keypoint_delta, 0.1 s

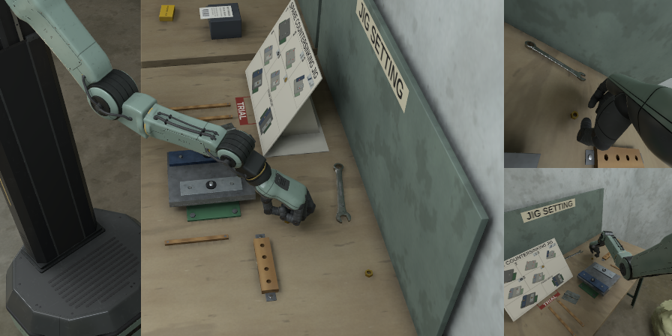R 86 1187 1038, 0 100 0, 98 0 -20, 14, tips 22 33 129, 23 80 130, 8 53 90, -14 49 80. Base. Camera 1223, 0 70 72, 100 0 0

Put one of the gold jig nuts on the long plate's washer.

R502508505502500496494500501t500500499i500500500m500500500r500500500 B500500500
